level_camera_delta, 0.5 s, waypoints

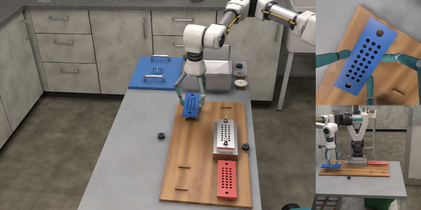R 110 830 1235, 0 100 0, 99 0 -15, 61, tips 0 -46 199, 26 19 198, -26 19 198. Camera 889, -2 56 83, 100 4 0

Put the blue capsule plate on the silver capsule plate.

R515439470500500500485t500520497i500485498m501484498
